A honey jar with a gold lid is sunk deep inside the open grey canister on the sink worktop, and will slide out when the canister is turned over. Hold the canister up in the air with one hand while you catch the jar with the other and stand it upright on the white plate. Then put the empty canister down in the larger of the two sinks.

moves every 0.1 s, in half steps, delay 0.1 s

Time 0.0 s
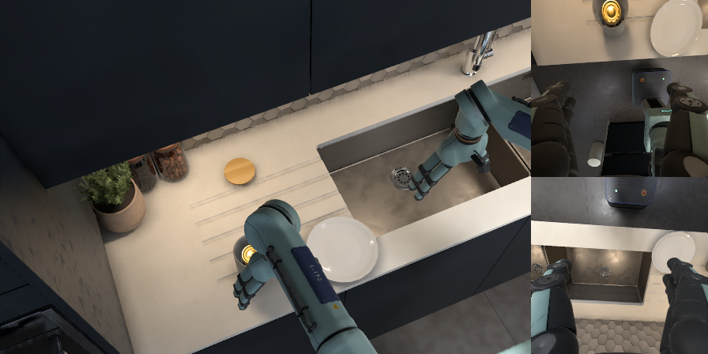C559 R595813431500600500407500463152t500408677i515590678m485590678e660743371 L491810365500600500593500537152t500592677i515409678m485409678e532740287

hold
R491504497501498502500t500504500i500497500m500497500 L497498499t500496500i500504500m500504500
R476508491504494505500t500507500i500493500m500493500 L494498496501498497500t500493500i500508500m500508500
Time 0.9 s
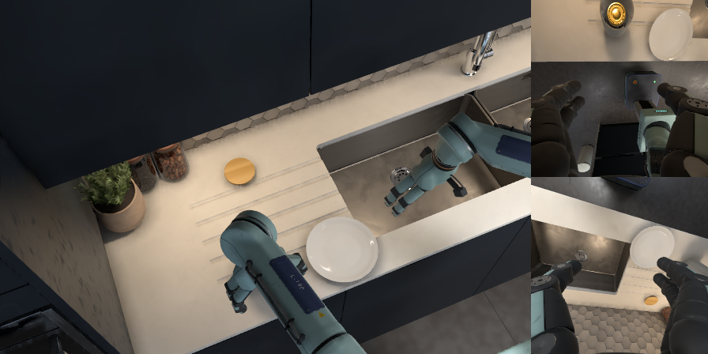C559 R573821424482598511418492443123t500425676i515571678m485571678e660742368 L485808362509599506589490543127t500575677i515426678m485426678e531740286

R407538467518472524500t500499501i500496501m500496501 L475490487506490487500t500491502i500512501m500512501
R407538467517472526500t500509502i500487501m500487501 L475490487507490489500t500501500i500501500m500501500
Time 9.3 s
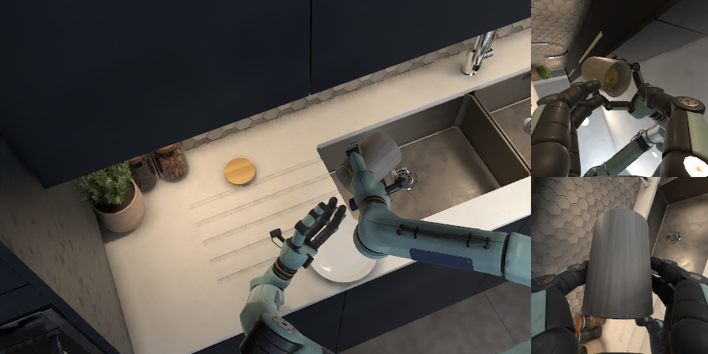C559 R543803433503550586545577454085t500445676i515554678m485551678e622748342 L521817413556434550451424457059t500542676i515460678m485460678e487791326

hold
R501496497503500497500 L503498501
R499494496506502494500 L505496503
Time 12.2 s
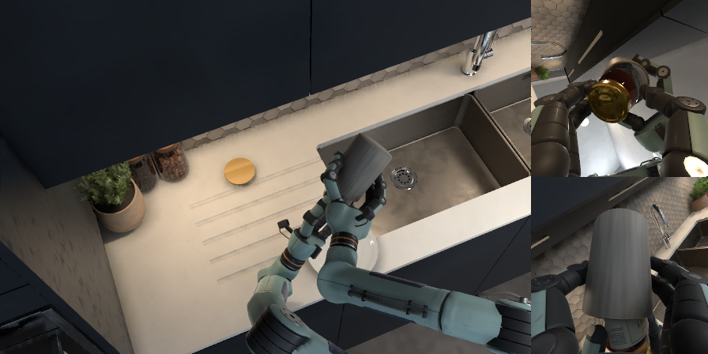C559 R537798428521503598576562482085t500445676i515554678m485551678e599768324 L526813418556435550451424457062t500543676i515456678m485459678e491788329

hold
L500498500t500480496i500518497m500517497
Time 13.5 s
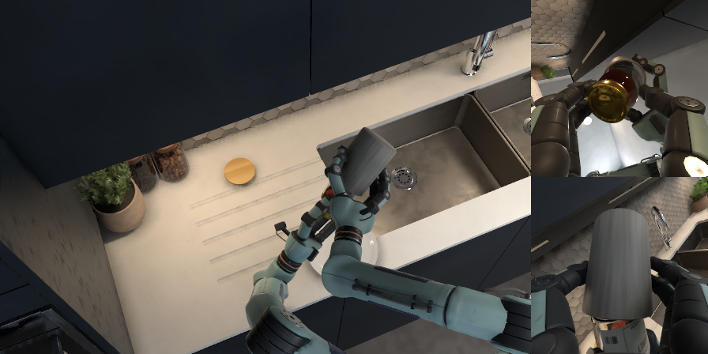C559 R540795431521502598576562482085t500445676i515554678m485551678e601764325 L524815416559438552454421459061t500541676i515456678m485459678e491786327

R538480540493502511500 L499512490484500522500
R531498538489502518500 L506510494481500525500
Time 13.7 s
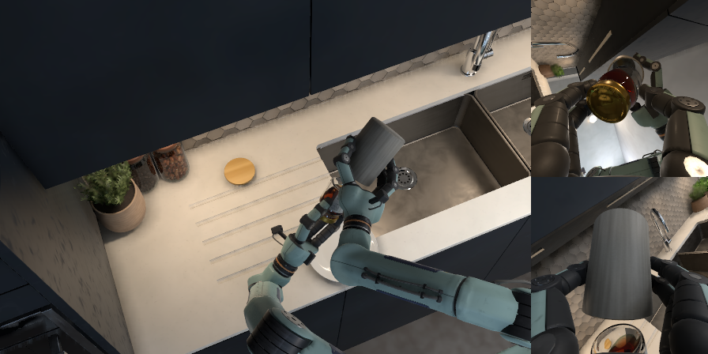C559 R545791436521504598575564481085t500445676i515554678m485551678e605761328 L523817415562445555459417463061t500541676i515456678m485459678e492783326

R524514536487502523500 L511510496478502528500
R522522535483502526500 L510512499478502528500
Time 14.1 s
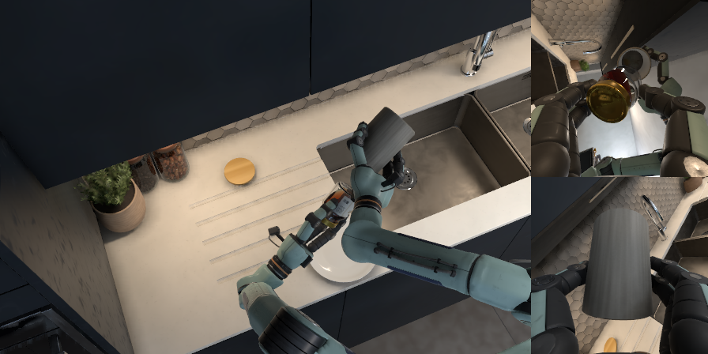C559 R551794444521517596563573473085t500445676i515554678m485551678e610756335 L525821414572468562477405477061t500541676i515456678m485459678e499772323

R521524533484502528500 L508518499476502531500
R521524533484502528500 L508518499476502531500
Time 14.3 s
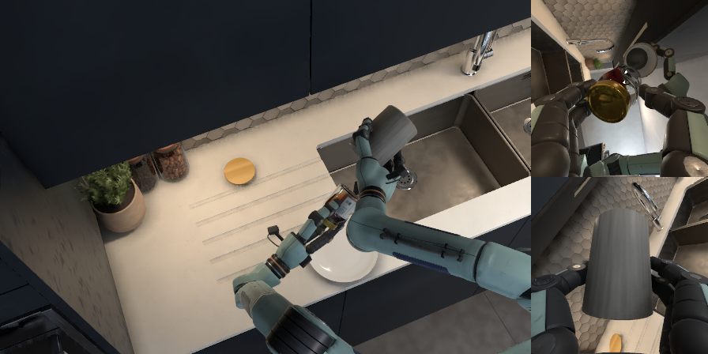C559 R553797448520526594555577467085t500445676i515554678m485551678e613754340 L525823414575481564488402485061t500541676i515456678m485459678e503767322

R520524536482502527500 L506518500478500530500
R520524536482502527500 L506518500478500530500
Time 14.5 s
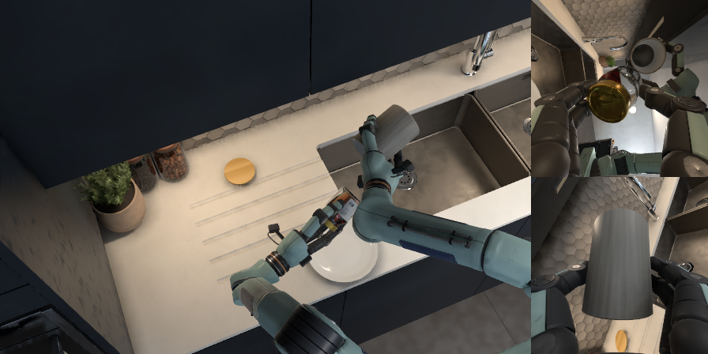C559 R555800451518534593546580462085t500445676i515554678m485551678e617752344 L526826414577496564499400494061t500541676i515456678m485459678e507763321

R522524535482500529500 L506518500478500530500
R521524533482500529500 L508518499478500530500
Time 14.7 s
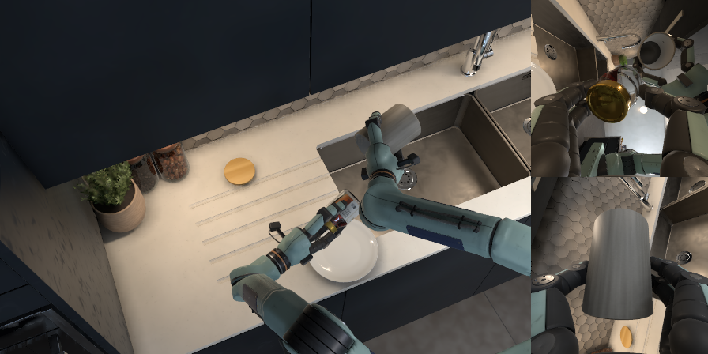C559 R557803455515542590537582456085t500445676i515554678m485551678e620751349 L527829414576509564510401502061t500541676i515456678m485459678e510759319

R521524533482502527500 L511518501476502529500
R517528532483502526500 L509518501476502529500
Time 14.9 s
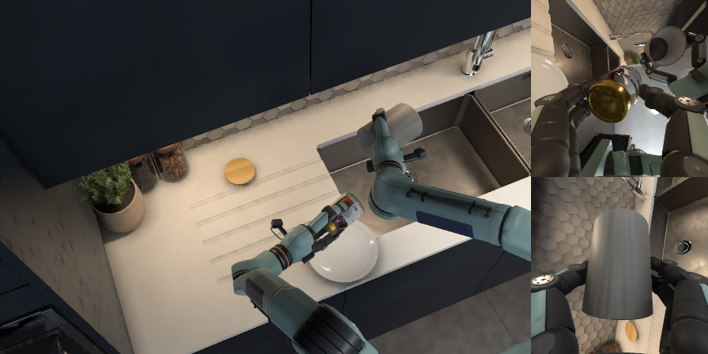C559 R559806459510549587527583451085t500445676i515554678m485551678e625749353 L528831414575523562522403510061t500541676i515456678m485459678e514755318

R512530532483502526500 L506520500478500530500
R505532528482502529500 L508518499478500530500
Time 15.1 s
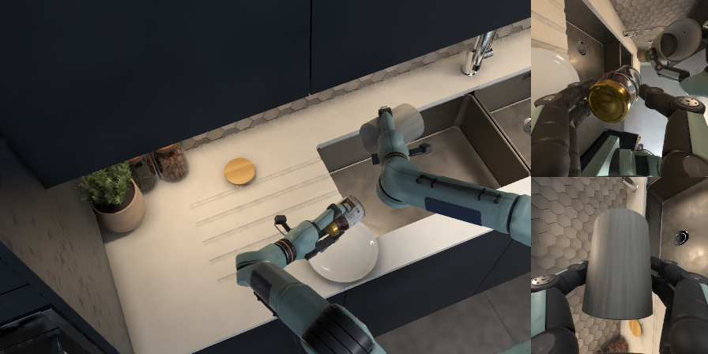C559 R561810463506555583518582445085t500445676i515554678m485551678e629748357 L528834415572537559532407519061t500541676i515456678m485459678e518752317

R498532526482502529500 L511518501478502530500
R496536527482502527500 L509518501478502530500
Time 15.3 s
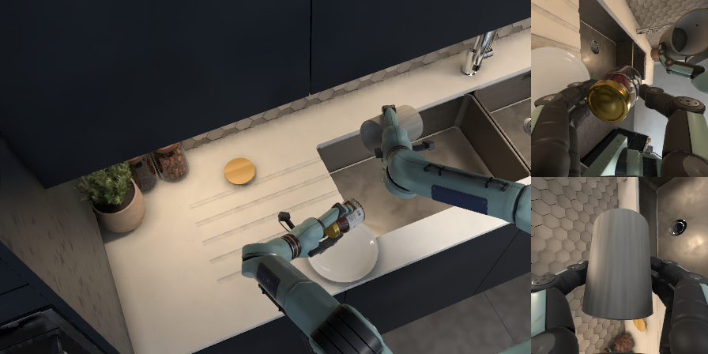C559 R561814466500561579509579440085t500445676i515554678m485551678e632748362 L529837414567549556542413526061t500541676i515456678m485459678e522750316

R494538525483500526500 L509520501476502531500
R491536524484500528500 L507520502476500531500
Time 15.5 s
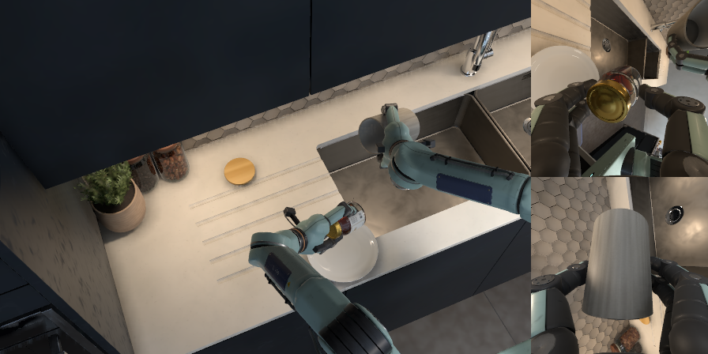C559 R561818469494566575500575434085t500445676i515554678m485551678e634749366 L530839415561561550552421532061t500541676i515456678m485459678e525748315

R490536522482502529500 L509518501478500530500
R493538523482502529500 L509520501478500530500
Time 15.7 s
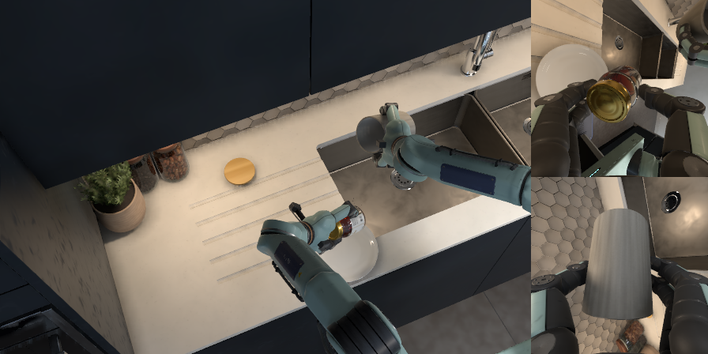C559 R559822471487569571492571430085t500445676i515554678m485551678e637750371 L531842415553572544561431539061t500541676i515456678m485459678e529746316

R493540523482502529500 L507520502478502530500
R494538525483502526500 L507520502478502528500
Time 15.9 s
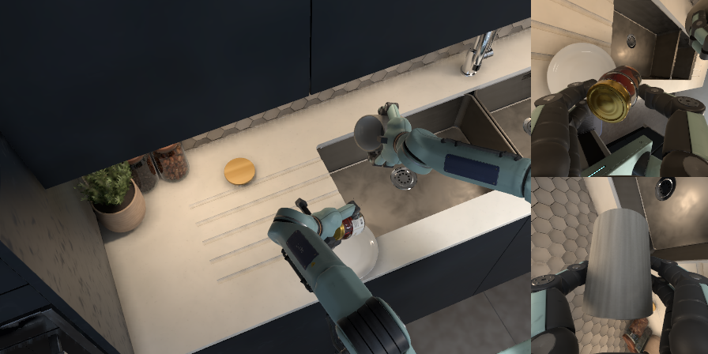C559 R558827474481572567484565425085t500445676i515554678m485551678e639751375 L531845415545581538568442544061t500541676i515456678m485459678e533745318

R492538526483500526500 L507522502478500530500
R491540524482500529500 L507522502478500530500e555496539
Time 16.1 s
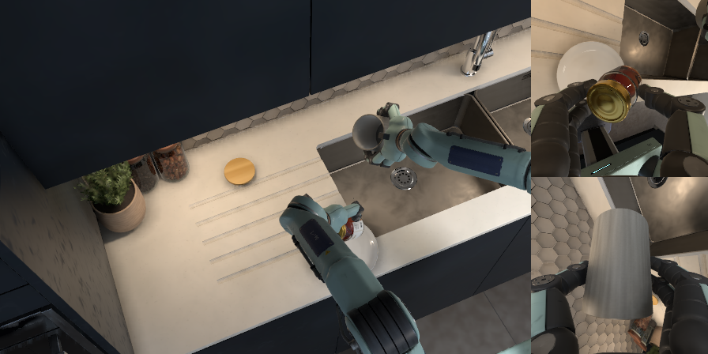C559 R557831477474574562476558422085t500445676i515554678m485551678e641753380 L532847415536588531574453548061t500541676i515456678m485459678e537744320

R493540523482502529500 L509522501476502531500e559500546
R493540523482502529500 L509522503476502531500
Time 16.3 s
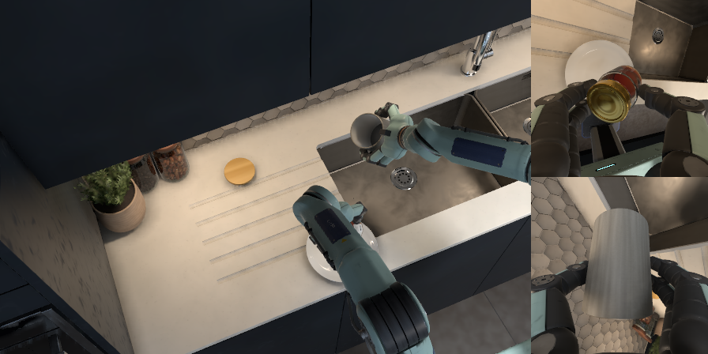C559 R556836479466574558470549418085t500445676i515554678m485551678e644756385 L532850415525594524579466551061t500541676i515456678m485459678e542744324

R492542521484500528500 L507522502478502530500
R493542523484500528500 L507522502478500528500
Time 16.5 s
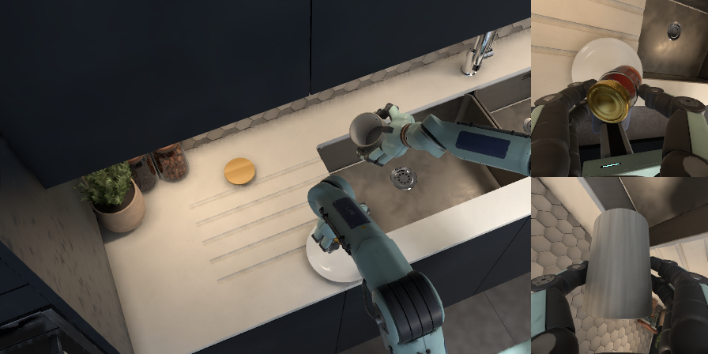C559 R555840482459574553464540416085t500445676i515554678m485551678e647759391 L533853415514598515582480553061t500541676i515457678m485459678e548744330

R493542523482502529500 L509524501476500529500
R491542524482502529500 L509526501476502531500
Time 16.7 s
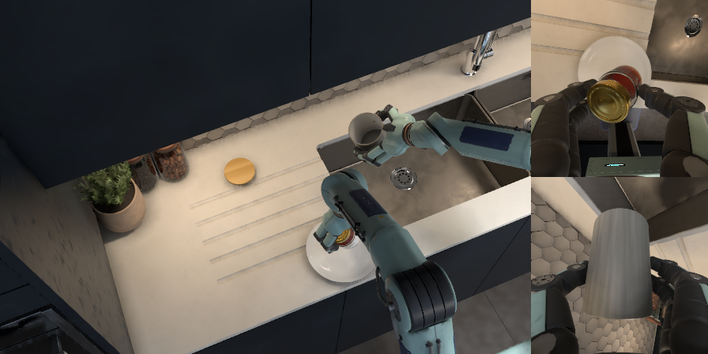C559 R554845484451572549460531414085t500445676i515554678m485551678e651763396 L533856415504600507584493554061t500541676i515457678m485459678e555746335

R491540524482502529500 L507526502478502530500
R492538521483500526500 L507526502480500528500
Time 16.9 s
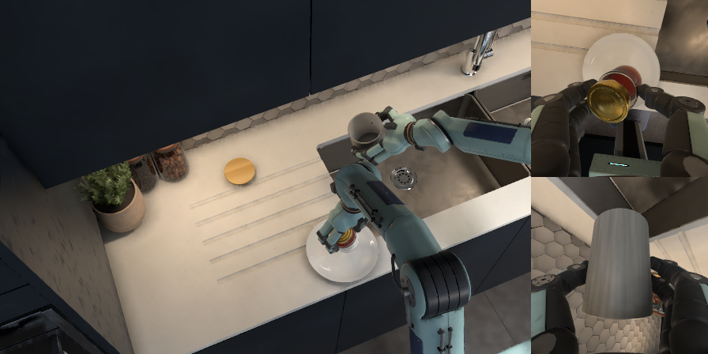C559 R553850487444570545456521413085t500445676i515554678m485551678e655768403 L533859415492600498584508553061t500542676i515457678m485459678e563748341

R494536519487500523500 L504528501482500523500
R494528515489500518500 L504526501489502516500
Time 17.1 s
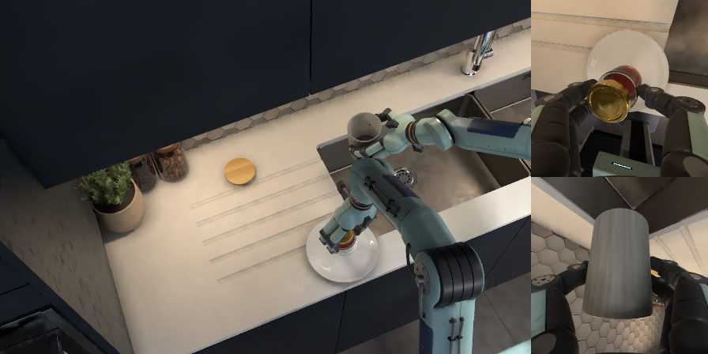C559 R552854490438567541454511412085t500445676i515554678m485551678e660775409 L534862415482598491583521552061t500542676i515457678m485459678e570752347

R494516508492500513500 L502518499493502511500
R498504501496500508500 L499508498496500506500
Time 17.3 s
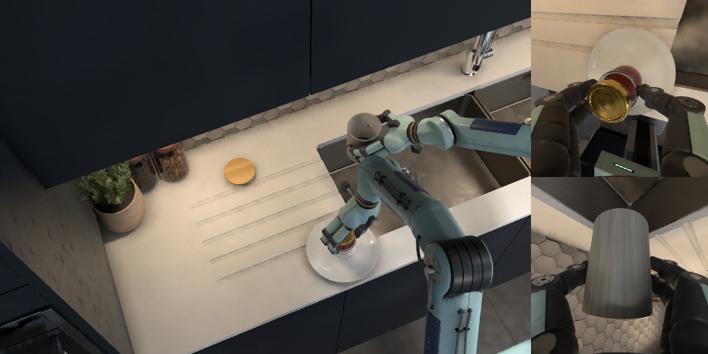C559 R551857492433564538453504412085t500445676i515554678m485551678e663781414 L534865415475596486581528551061t500542676i515457678m485459678e574755350

hold
R499498498
